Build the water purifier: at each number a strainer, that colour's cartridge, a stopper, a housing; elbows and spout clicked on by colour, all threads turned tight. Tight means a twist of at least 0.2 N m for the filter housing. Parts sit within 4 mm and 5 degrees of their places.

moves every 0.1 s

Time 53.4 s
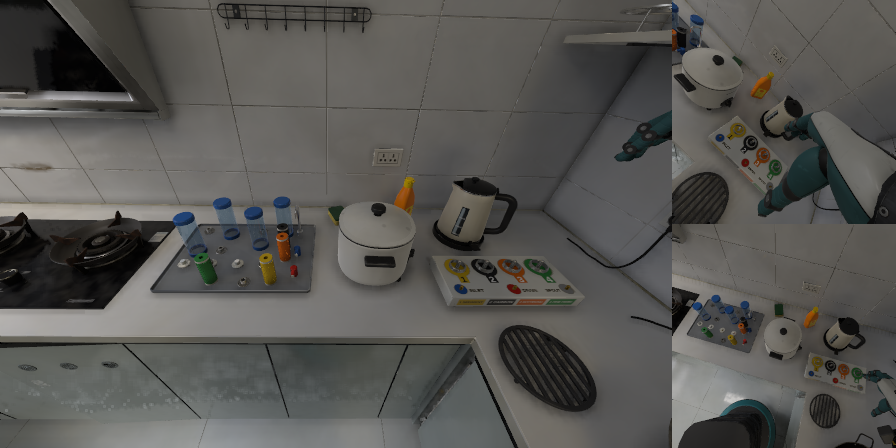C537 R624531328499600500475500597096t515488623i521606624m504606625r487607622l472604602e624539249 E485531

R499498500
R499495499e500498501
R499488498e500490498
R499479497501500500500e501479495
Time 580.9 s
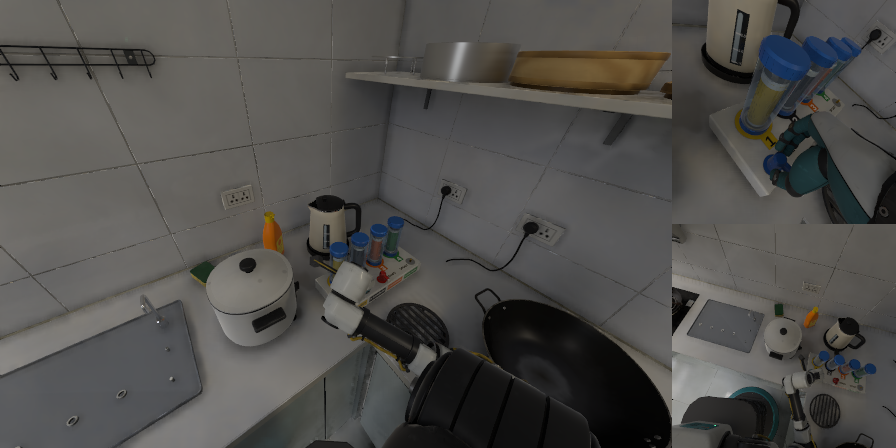C535 R514645362485598508548500588027t514524625i524566625m506567626r490542557l478541552e571622290 E455534

Rt501500500r500498507l500498504
R499497500r500499504l501498503
R499489500t500501500r500500502l501498503
R499480500m500499500r500500502l501499503
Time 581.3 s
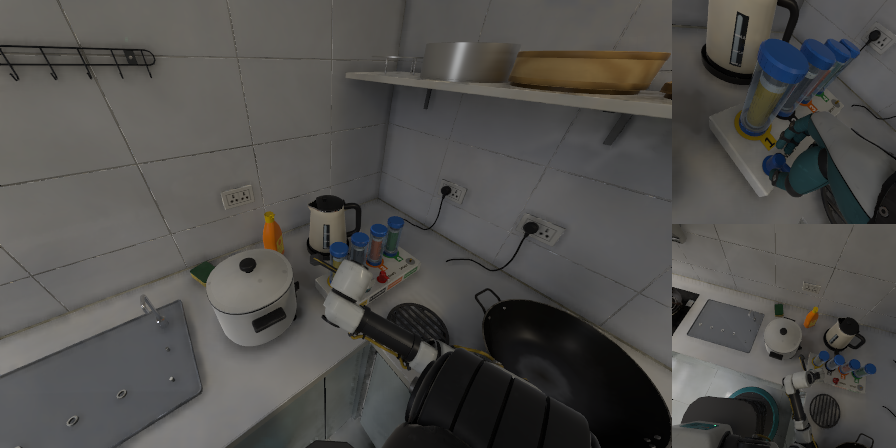C535 R514644363485598508548501588028t515525625i524568625m506569625r490541562l479539556e572621291 E455534

R500476504500500498500r500500502
R502478509499500497500
R505486515497500495500r500500502l500500501
R506493518496500494500r500500502
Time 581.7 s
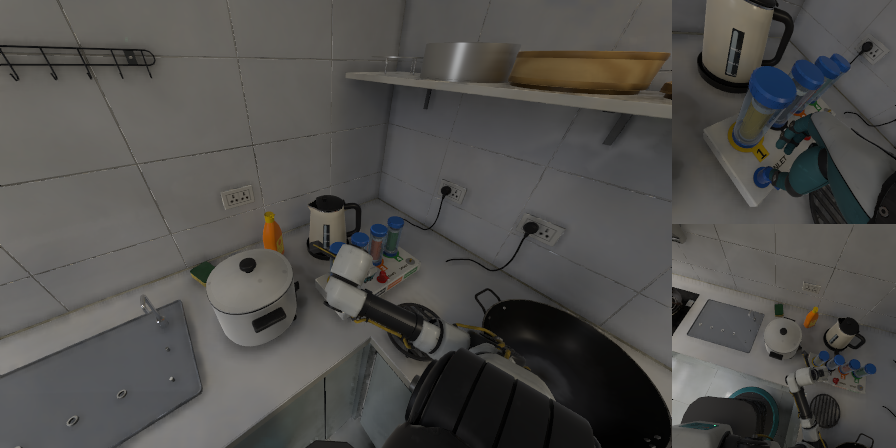C535 R516636367489599506548500588028t515525625i524568625m506568625r490541565l479538559e574615299 E455534

R504498513497500495500l500501501
hold
hold
hold
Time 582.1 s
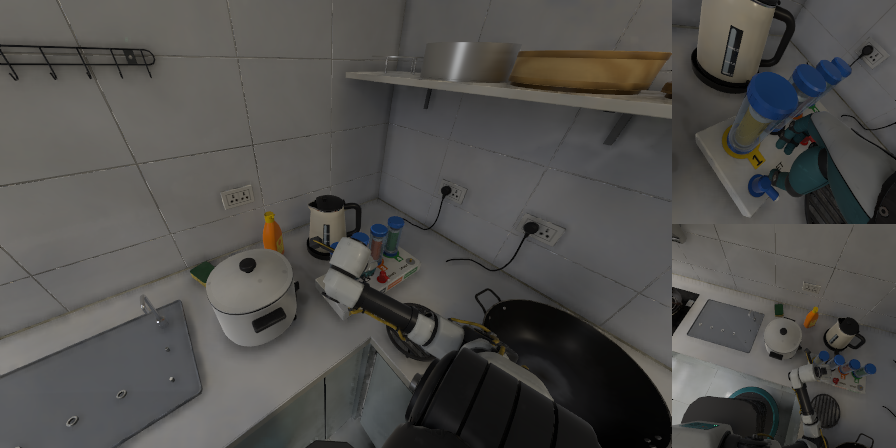C536 R517636369492600504548500588028t515525625i524568625m506568625r490541566l479539559e572614302 E455534

hold
R501502491
R503505483
R505507477
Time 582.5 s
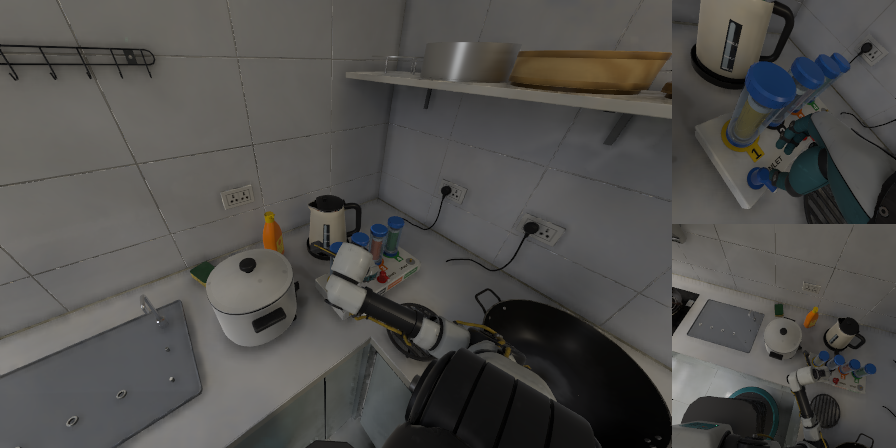C536 R518637365492600504548500588028t515525625i524568625m506568625r490541566l479539559e574614300 E455534

R506507476
R505507475
R504508476
R502511482
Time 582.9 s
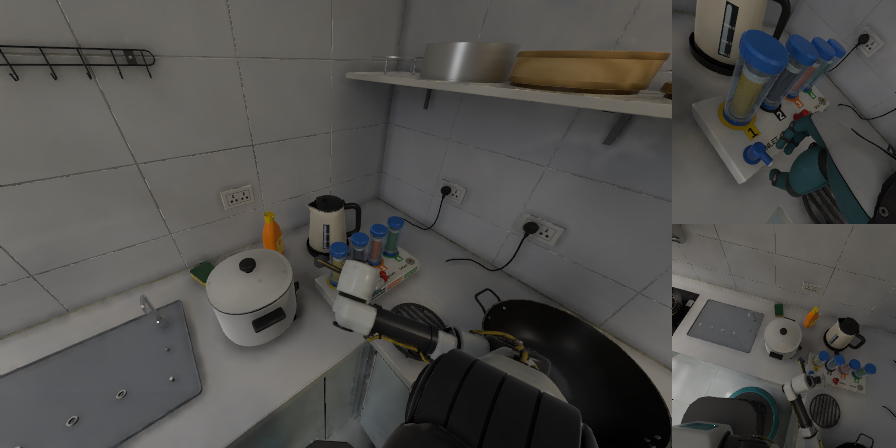C535 R520641356492600504548500588028t515525625i524568625m506568625r490541566l479539559e581611295 E455534

R501514490
R498512495
R496507497
R495502497
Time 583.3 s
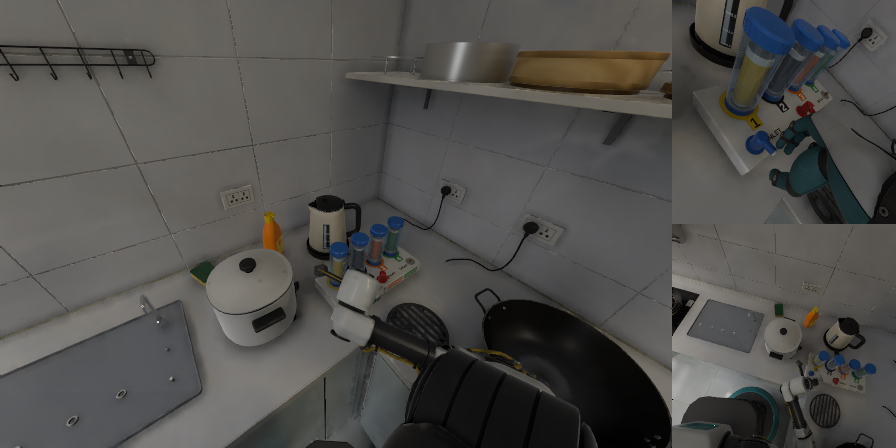C535 R520645354492600504548500588028t515525625i524568625m506568625r490541566l479539559e578617289 E455534

R495500497
hold
hold
hold
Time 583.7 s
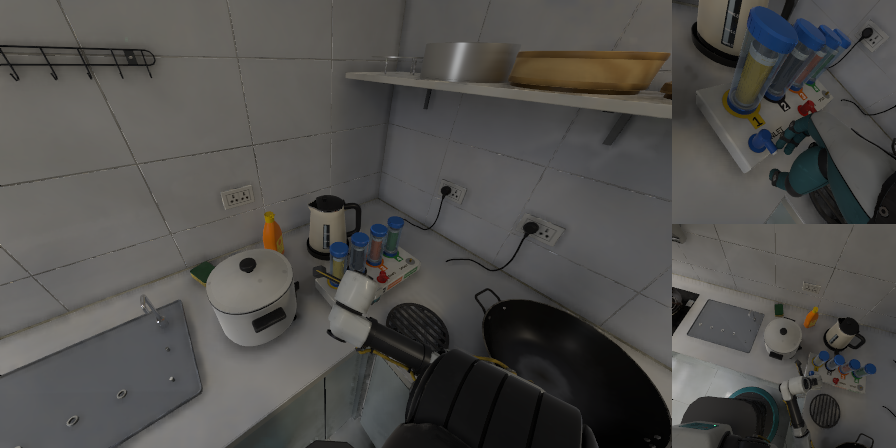C535 R519645354492600504548500588028t515525625i524568625m506568625r490541566l479539559e576620287 E455534

R499492500
R500485502
R498481510
R495483518
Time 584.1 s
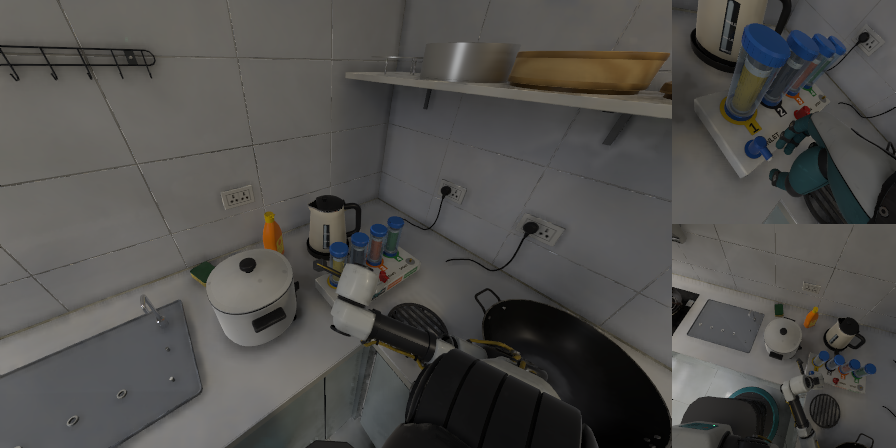C535 R520640356492600504548500588028t515525625i524568625m506568625r490541566l479539559e579615293 E455534

R493487525
R492489527
R492491527
R493492523
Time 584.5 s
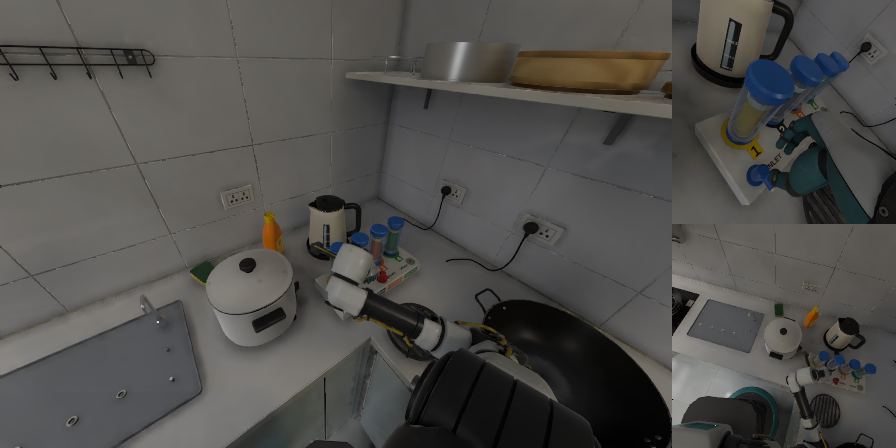C535 R517637366492600504548501588028t515525625i524568625m506568625r490541566l479539559e575613300 E455534

R495495514
hold
hold
hold
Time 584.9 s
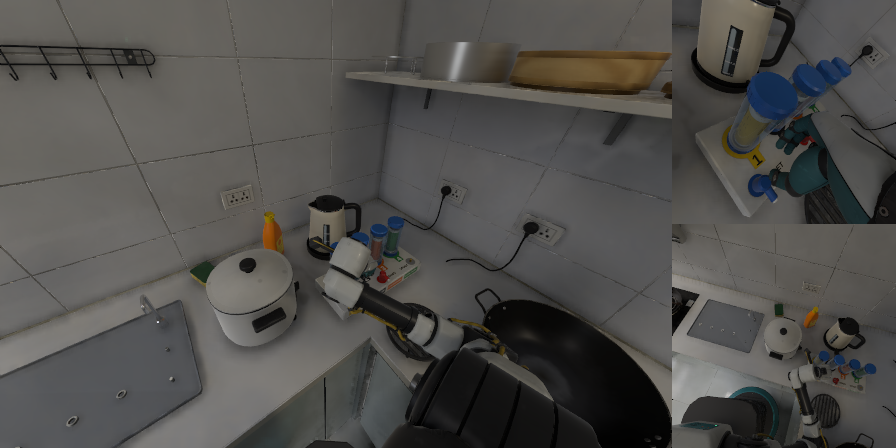C535 R517636369492600504548500588028t515525625i524568625m506568625r490541566l479539559e572615302 E455534

hold
R498506496
R497512494
R497514494
